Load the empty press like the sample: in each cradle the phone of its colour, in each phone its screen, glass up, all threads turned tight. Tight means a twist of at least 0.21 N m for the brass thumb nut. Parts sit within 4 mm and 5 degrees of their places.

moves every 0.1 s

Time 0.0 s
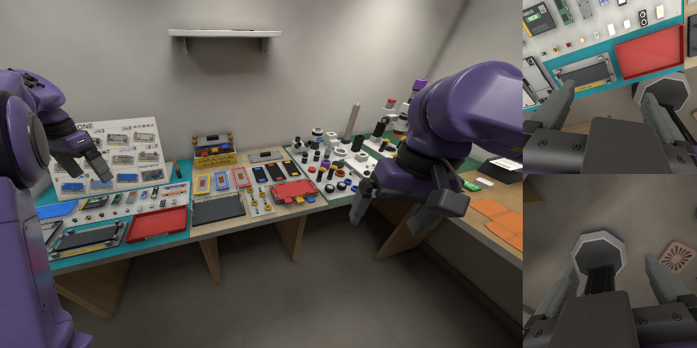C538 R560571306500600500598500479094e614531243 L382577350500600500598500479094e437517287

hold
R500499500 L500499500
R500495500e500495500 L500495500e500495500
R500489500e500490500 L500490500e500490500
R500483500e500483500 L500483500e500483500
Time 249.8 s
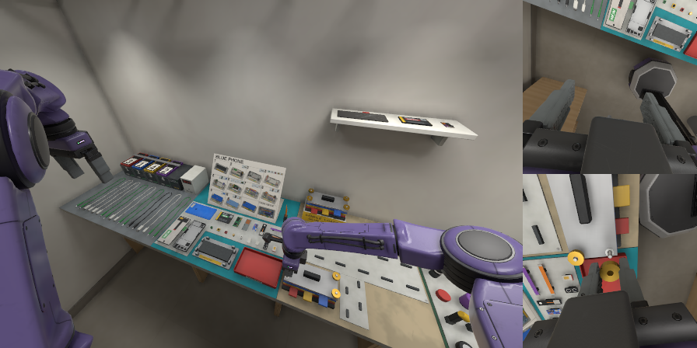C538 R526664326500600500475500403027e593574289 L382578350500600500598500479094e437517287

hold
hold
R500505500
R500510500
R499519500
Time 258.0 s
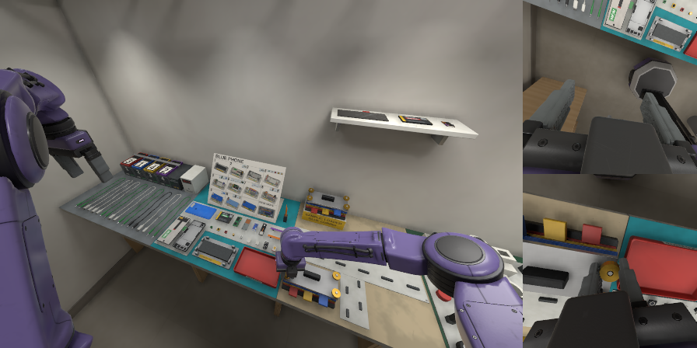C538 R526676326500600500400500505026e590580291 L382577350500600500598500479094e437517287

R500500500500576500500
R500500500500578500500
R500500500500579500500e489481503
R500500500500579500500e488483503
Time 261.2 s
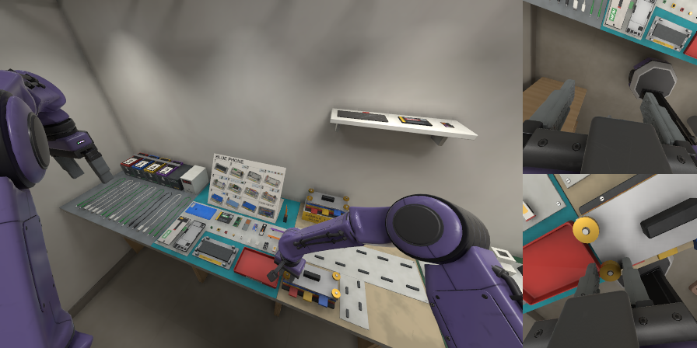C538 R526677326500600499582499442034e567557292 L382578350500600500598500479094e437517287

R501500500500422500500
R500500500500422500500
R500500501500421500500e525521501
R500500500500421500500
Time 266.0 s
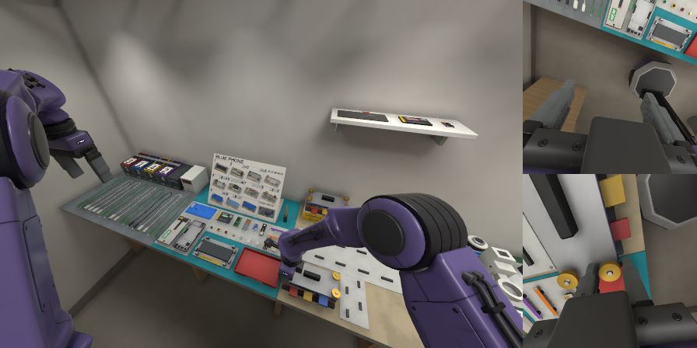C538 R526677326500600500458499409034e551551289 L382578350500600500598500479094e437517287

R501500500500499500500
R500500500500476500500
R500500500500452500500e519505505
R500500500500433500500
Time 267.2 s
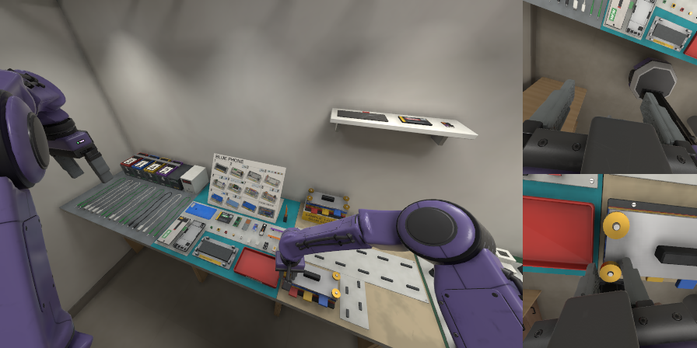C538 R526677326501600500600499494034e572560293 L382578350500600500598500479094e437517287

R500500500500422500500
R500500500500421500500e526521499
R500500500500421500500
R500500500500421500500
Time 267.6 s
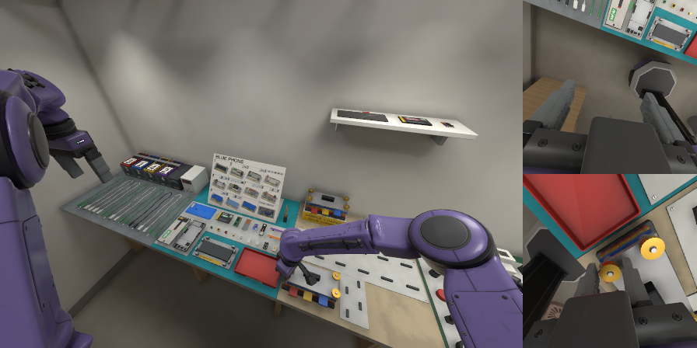C538 R526677326501600500560500580034e580567293 L382578350500600500598500479094e437517287

R500500500500421500500e518520498
R500500500500421500500
R500500500500421500500
R500500500500421500500e513517497
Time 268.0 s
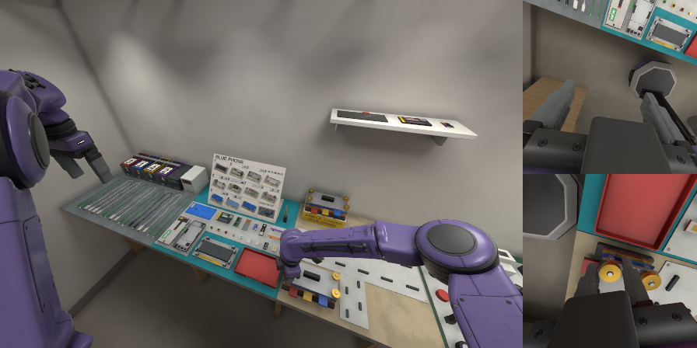C538 R526677326500600500476500597034e585573292 L382578350500600500598500479094e437517287

R501500500500421500500
R500500500500421500500e513518496
R500500500500421501500
R500500499500421501500e512518495
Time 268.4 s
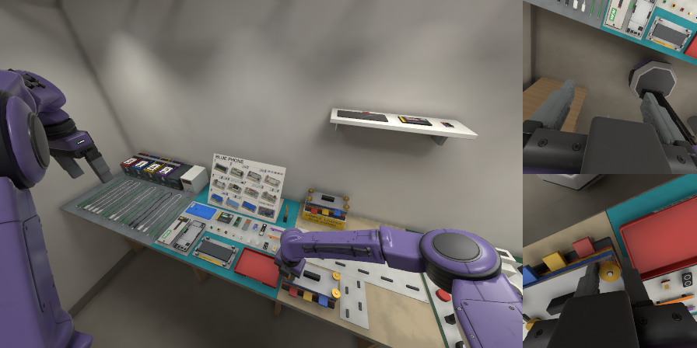C538 R526677326500600500410500543034e589578291 L382578350500600500598500479094e437517287

R500500500500425500500
R500500500500446500500
R500501500500469500500
hold
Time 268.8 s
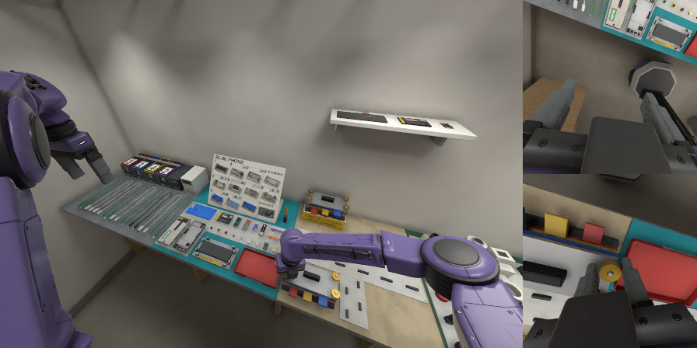C538 R526678326500600500401500486034e591583290 L382578350500600500598500479094e437517287

R500500500
hold
hold
R500499500500525500483e500499500
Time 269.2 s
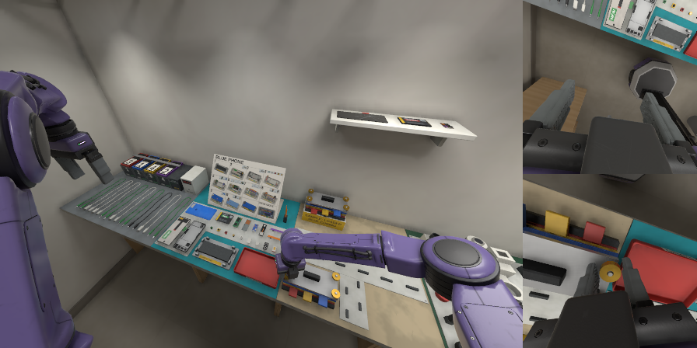C538 R526678326499600500401499485032e591583290 L382578350500600500598500479094e437517287

R500500500500550500500
R500500500500570500500
R500500500500576500500e492483503
R500500500500578500500e492486503
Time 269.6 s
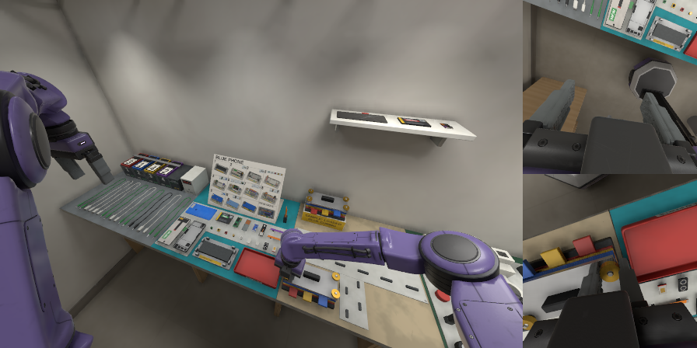C538 R526678326499600500416499555027e589580291 L382578350500600500598500479094e437517287

R500500500500579500500
R500500500500579500500e489484503
R500500500500579500500
R500500500500579500500e486483503
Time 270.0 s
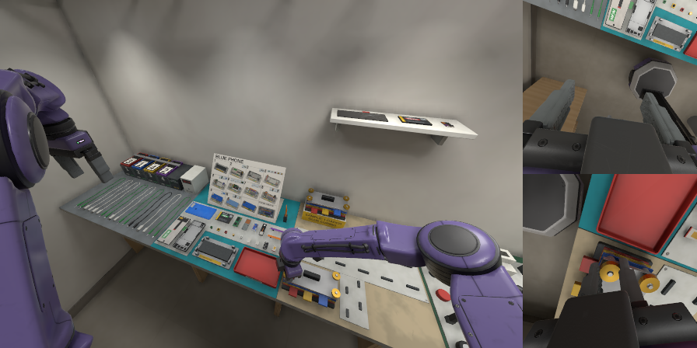C538 R526677326499600501489499599027e586573292 L382577350500600500598500479094e437517287

R500500500500580500500
R500500500500580500500e484482502
R500500500499579500500
R500500500499579500500e481481501
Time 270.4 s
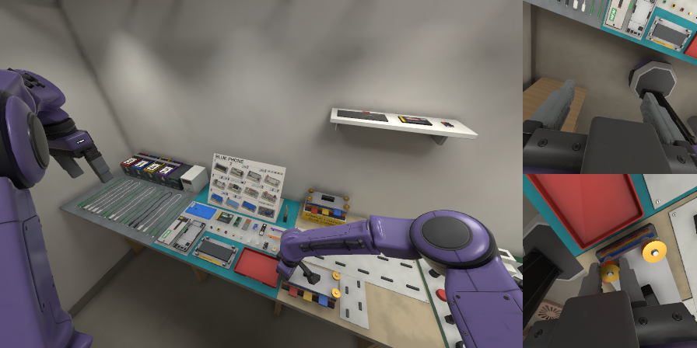C538 R526677326500600501571500571027e581567293 L382577350500600500598500479094e437517287

R500500500499579500500
R500500500500579500500e478481500
R500500500500579500500
R500500500500579500500e474483499
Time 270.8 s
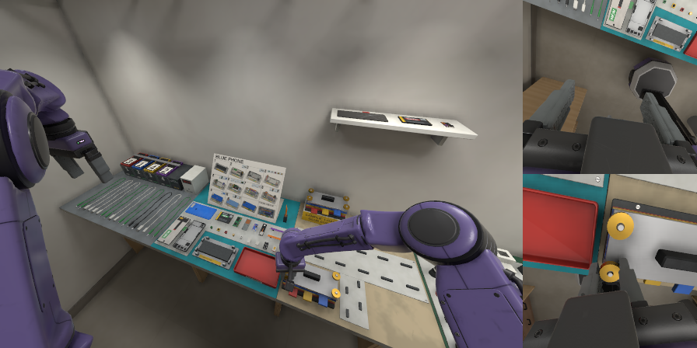C538 R526677326500600500600500501027e573561293 L382578350500600500598500479094e437517287

R500500500500579500500
R500500500500579500500e471484497
R500500500500579499500
R500500500500579499500
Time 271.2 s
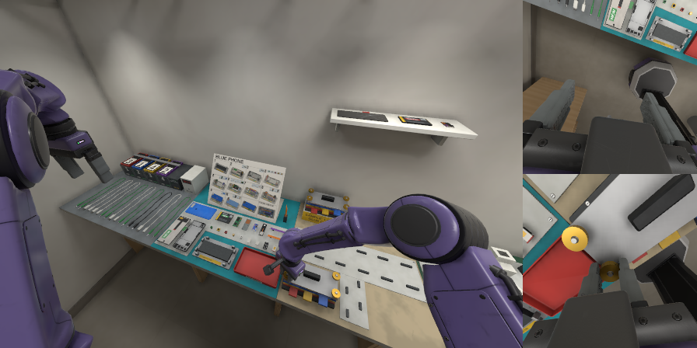C538 R526677326500600500555500417027e564556292 L382578350500600500598500479094e437517287

R500500500500579499500e468487494
R500500500500579500500
R500500500500575500510
R500500500500555500507
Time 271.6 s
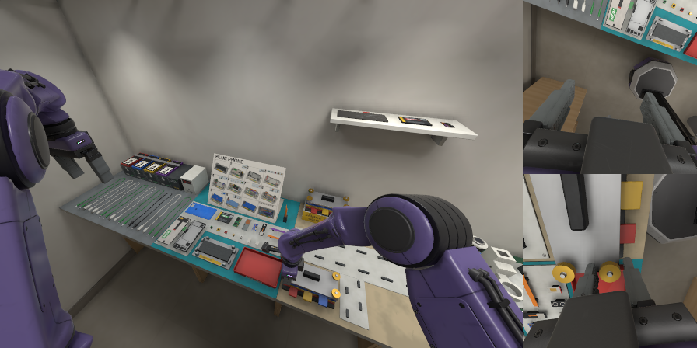C538 R526677326500600500482500402037e554552290 L382578350500600500598500479094e437517287

R500499501500527500500
R500499500500488500500
R501499500500457500500e519504504
R501500500500436500500
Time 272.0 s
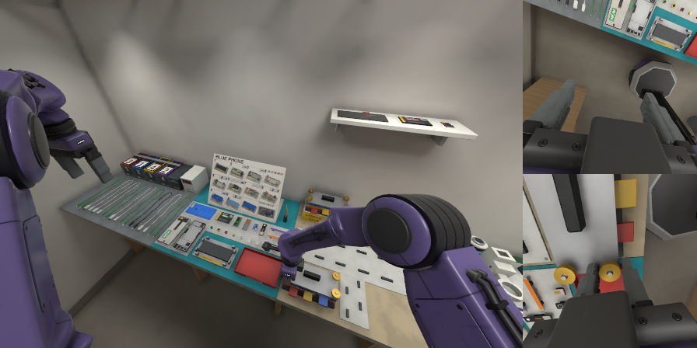C538 R526677326500600500475500403034e553551290 L382578350500600500598500479094e437517287

R501500500500428500500
R501500500500426500500e531511506
R500500500500426500500
R500500500500426500500e532516505
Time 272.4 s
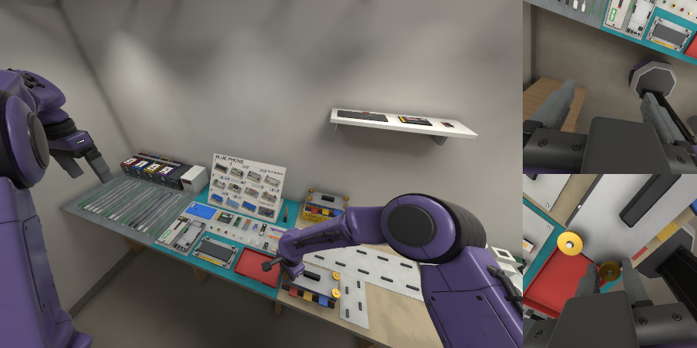C538 R526677326500600499562499421034e563555292 L382578350500600500598500479094e437517287

R500500501500426500500
R501500501500425500500e530518503
R501500500500425500500
R501500500500425500500e528519501
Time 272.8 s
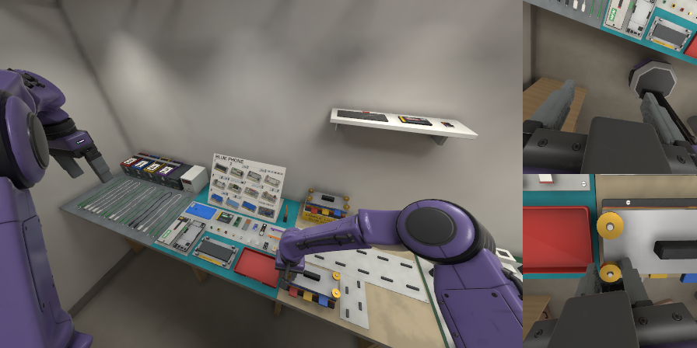C538 R526677326500600500600499494034e572560293 L382578350500600500598500479094e437517287

R500500500500426500500
R500500500500426500500e523521500
R500500500500426500500
R500500500500425500500
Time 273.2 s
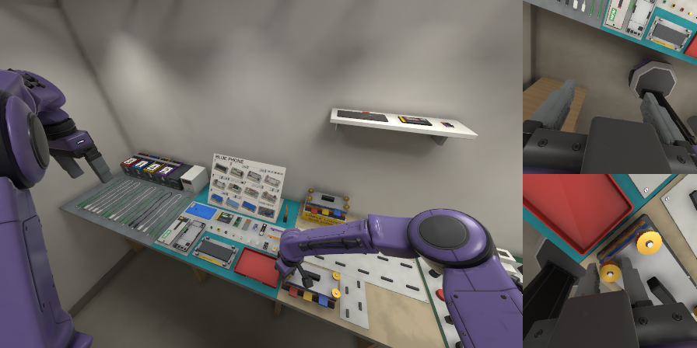C538 R526677326501600500572500570034e579567293 L382578350500600500598500479094e437517287

R500500500500425500500e517518498
R500500500500425500500
R500500500500425500500e516518497
R500500500500425500500
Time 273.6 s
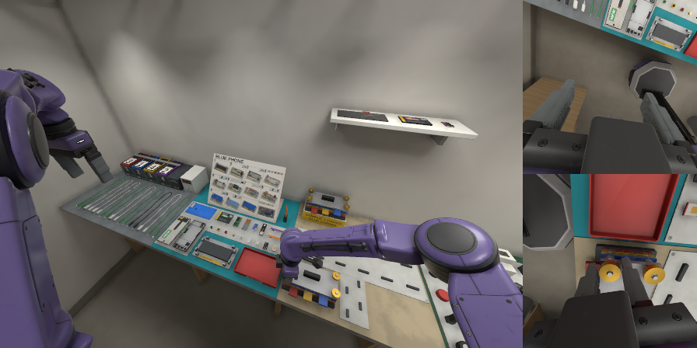C538 R526677326500600500496500600034e584572292 L382577350500600500598500479094e437517287

R500500500500426501500e513517497
R500499500500426501500e514517496
R501500499500425500500
R500500500501425500500e510515496
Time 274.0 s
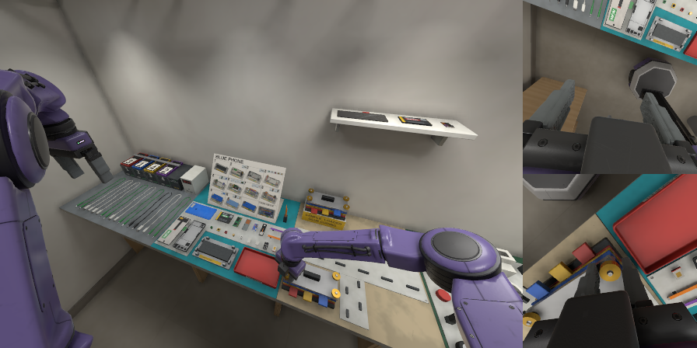C538 R526677326500600500423500564034e589578291 L382578350500600500598500479094e437517287

R500500500501425500500
R500500500500425500500e507516497
R500500500500429500500
R500500500500448500500
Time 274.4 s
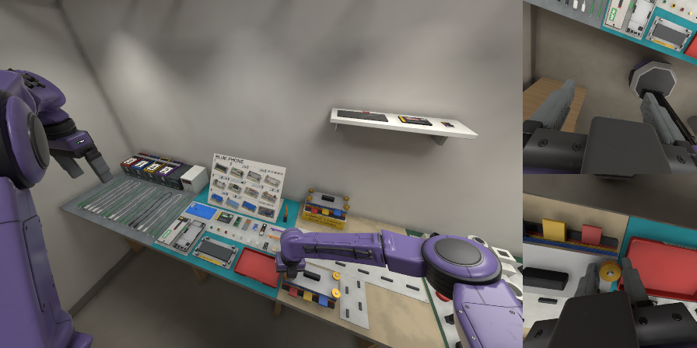C538 R526677326500600500401500488034e591582290 L382577350500600500598500479094e437517287

hold
hold
hold
hold
hold
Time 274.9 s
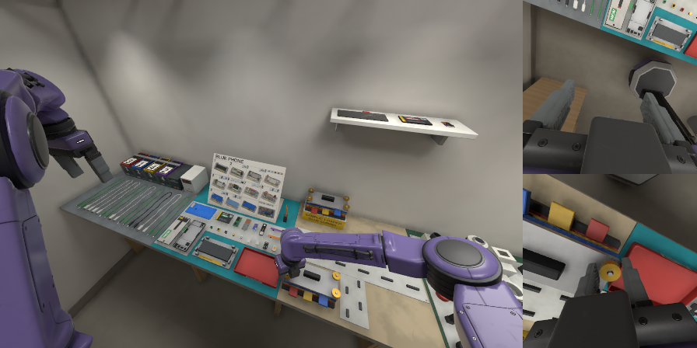C538 R526676326500600500404500472034e591583290 L382577350500600500598500479094e437517287

R500500500500523500483e500498500
R500500500500546500500
R500500500500565500500e496490502
R500500500500572500500
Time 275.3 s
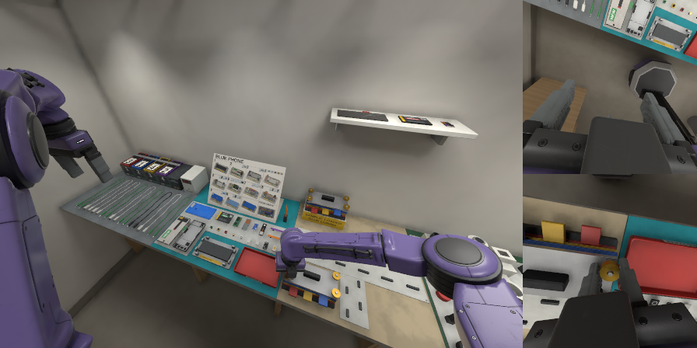C538 R526676326500600500400500509027e591581290 L382577350500600500598500479094e437517287

R500500500500574500500e493487503
R500500500500575500500
R500500500500575500500e491486503
R500500500500575500500
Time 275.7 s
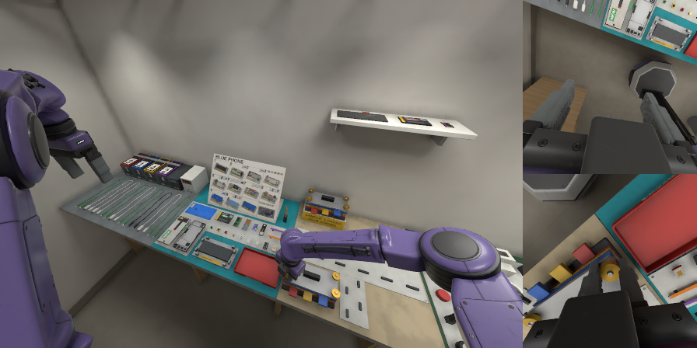C538 R526677326500600500440500580027e588577291 L382578350500600500598500479094e437517287

R500500500500575500500e489486503
R500500500500575500500
R500500500500575500500e488483502
R500500500500575500500
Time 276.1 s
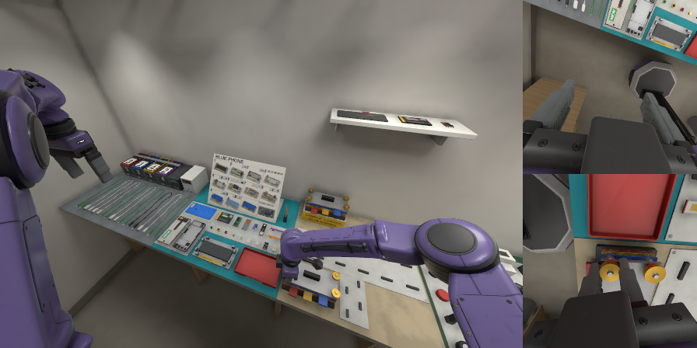C538 R526677326500600500509500600027e584571292 L382578350500600500598500479094e437517287

R500500500500575500500e484483502
R500500500500574500500
R500500500500574500500e482483501
R500500500500574500500
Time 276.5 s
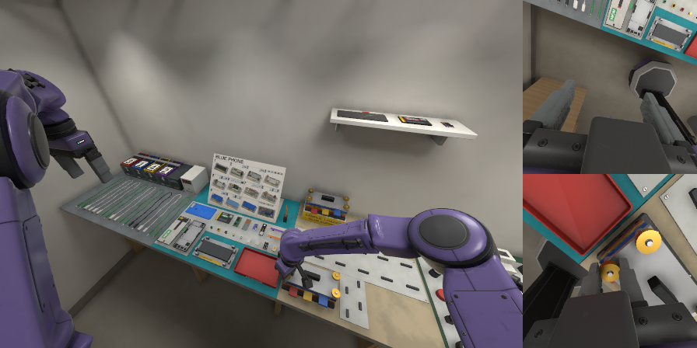C538 R526677326500600500586500552027e579566293 L382578350500600500598500479094e437517287

R500500500500575500500e479482500
R500500500500575500500
R500500500500575500500
R500500500500575500500e474484498
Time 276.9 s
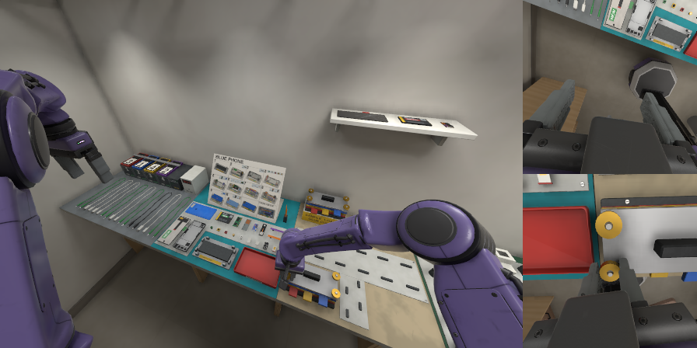C538 R526677326500600500596500471027e571560293 L382578350500600500598500479094e437517287

R500500500500575500500
R500500500500574500500
R500500500500574500500e471486495
R500500500500571499500
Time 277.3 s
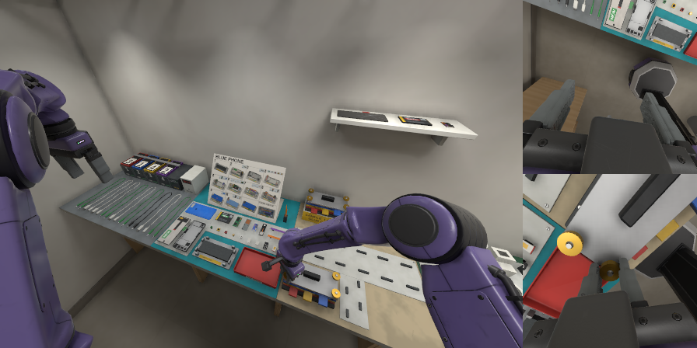C538 R526677326500600500543500410027e562555291 L382578350500600500598500479094e437517287

R501500500500552499500
hold
R501500500500512500500
hold
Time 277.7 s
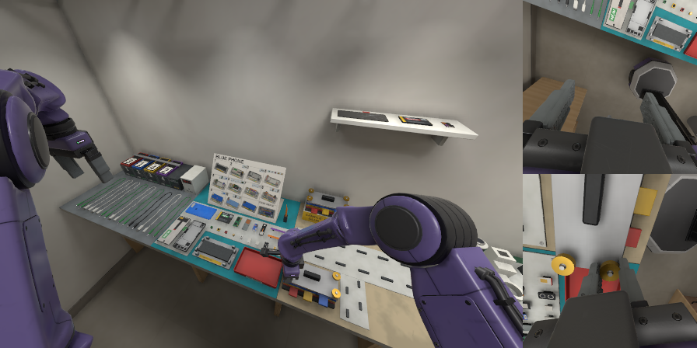C538 R526677326500600500501500400027e557552290 L382578350500600500598500479094e437517287

hold
hold
R501500500500501500518
hold
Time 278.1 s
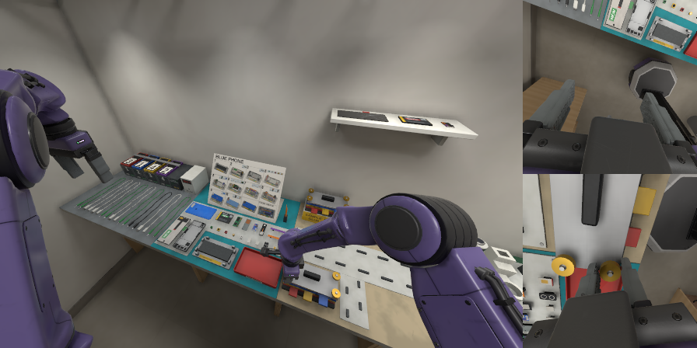C538 R526677326500600500499500400044e557553290 L382578350500600500598500479094e437517287

hold
R500499500500501500500
R500496500
R499491500
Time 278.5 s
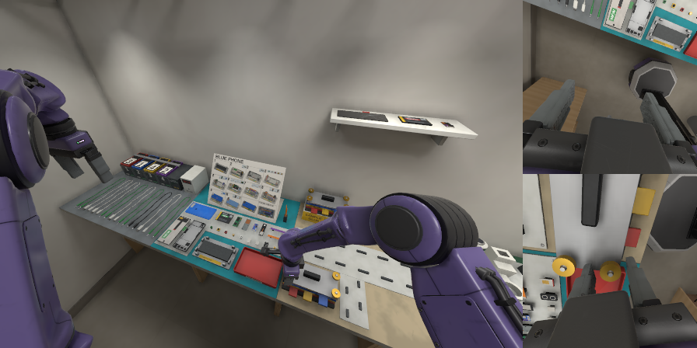C538 R526677326500600500498500400045e557552290 L382578350500600500598500479094e437517287

R500480500500499500500
R500467501500497500500
R501458503500490500500e518475489
R502456506500480500500
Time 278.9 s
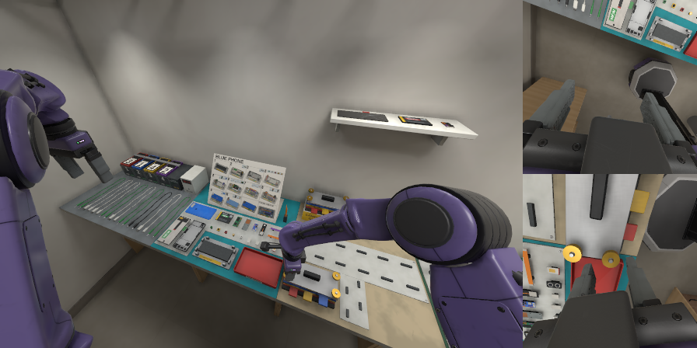C538 R526666327500600500504500400045e559546288 L382578350500600500598500479094e437517287

R504458510500469500500
R505461512499461500500
R506464513499458500500e532496496
R505468513500459500500e530500497
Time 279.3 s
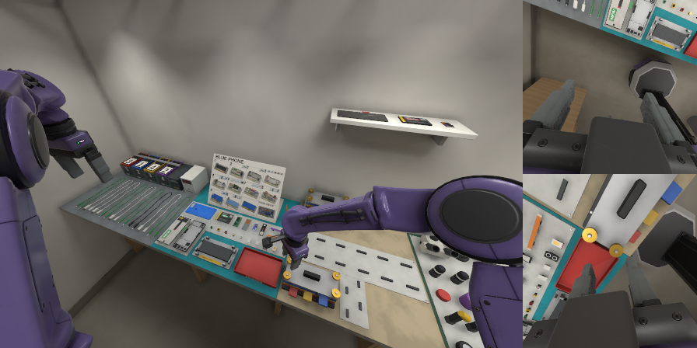C538 R528654330500600499545499410045e568542285 L382578350500600500598500479094e437517287

R504474511500465500540
R503480508500474500540
R502487505500484500540
R501494502500492500520
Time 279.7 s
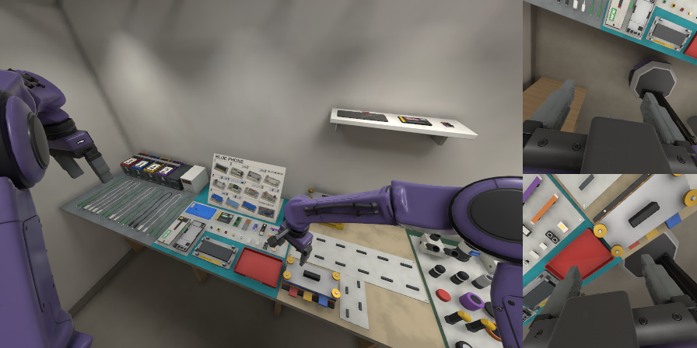C538 R529647333500600500568500427085e575542285 L382578350500600500598500479094e437517287

hold
hold
R500500500
hold
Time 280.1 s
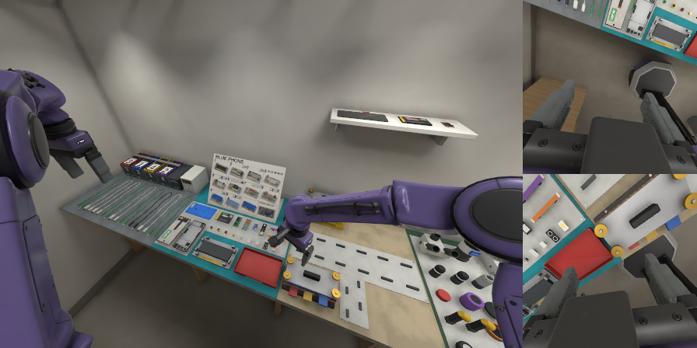C538 R529647333500600500569500428094e575542284 L382578350500600500598500479094e437517287

hold
hold
hold
hold
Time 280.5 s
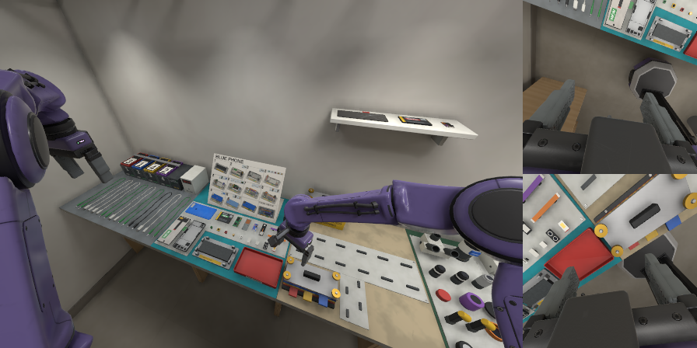C538 R529647333500600500569500428094e575542284 L382578350500600500598500479094e437517287

done
